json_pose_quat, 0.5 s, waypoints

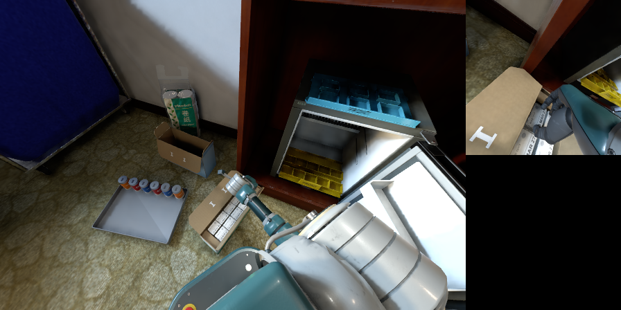R 413 -297 144, -2 9 -100, 34 -94 -9, 21, tips 15 21 124, 15 71 125, 7 43 74, -10 40 66, -22 39 59. Base. Head -32 52. Camera 114 -42 939, 52 -33 -79, -53 -85 0
{"arm": {"position": [0.413, -0.297, 0.144], "rotation": [0.044, -0.984, -0.171, 0.004], "gripper": 0.021, "thumb": [0.015, 0.021, 0.124], "index": [0.015, 0.071, 0.125], "middle": [0.007, 0.043, 0.074], "ring": [-0.010, 0.040, 0.066], "little": [-0.022, 0.039, 0.059]}, "base": [0.000, 0.000, 0.000], "head": [-0.558, 0.907]}

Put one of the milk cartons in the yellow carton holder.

{"arm": {"position": [0.411, -0.294, 0.140], "rotation": [-0.079, -0.982, -0.170, -0.016], "gripper": 0.026, "thumb": [0.015, 0.018, 0.124], "index": [0.015, 0.078, 0.125], "ring": [-0.010, 0.040, 0.065], "little": [-0.021, 0.039, 0.060]}, "head": [-0.556, 0.906]}
